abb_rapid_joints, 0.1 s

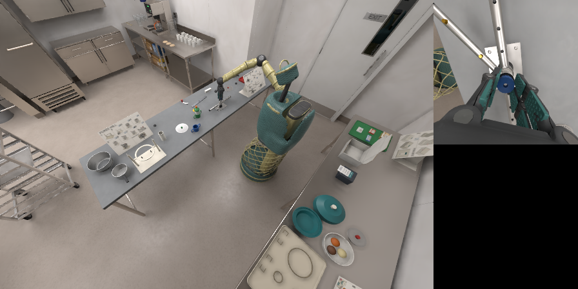R joints 118 10 57 89 121 65 -4, 766 106 964, 1 1 -100, 93 -38 0, 29. Torso joints 600. Base. Camera -379 1156 2145, 44 -37 -82, -67 -75 -2
MoveAbsJ [117.9,10.2,56.8,88.5,121.0,65.4,-4.3], vmax, fine, tool0;
g_MoveTo 29.5;
Set_torso [599.6];
Set_base [0.0,0.0,0.0];

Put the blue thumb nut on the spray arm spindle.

MoveAbsJ [120.8,8.0,52.3,88.4,125.9,63.0,20.5], vmax, fine, tool0;
g_MoveTo 23.8;
